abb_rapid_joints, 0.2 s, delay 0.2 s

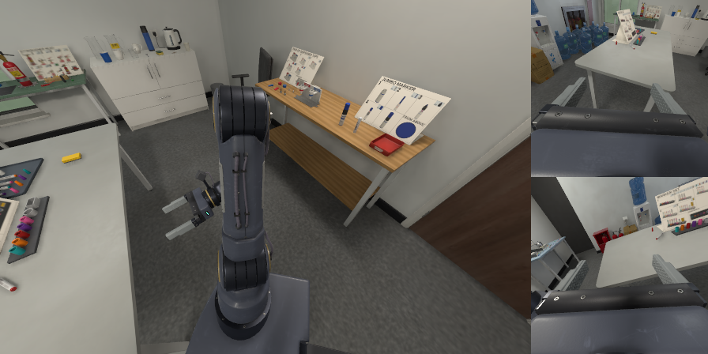R joints 68 8 0 136 65 84 33, 312 -280 288, 73 68 -11, 64 -73 -24, 110. L joints 97 21 11 104 57 90 32, 262 495 255, 85 -47 -24, -49 -87 0, 110. Torso joints 498. Base. Head -80 48. Camera -15 -78 770, 12 -66 -74, -98 -18 0
T_ROB_R: MoveAbsJ [67.5,8.2,0.3,135.7,65.1,83.5,33.3], vmax, fine, tool0;
T_ROB_R: g_MoveTo 110.0;
T_ROB_L: MoveAbsJ [96.6,21.1,10.6,104.3,57.2,90.1,32.4], vmax, fine, tool0;
T_ROB_L: g_MoveTo 110.0;
Set_torso [497.9];
Set_base [0.0,0.0,0.0];
Set_head [-79.9,48.1];

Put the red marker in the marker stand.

Set_base [-1.5,-18.0,1.0];
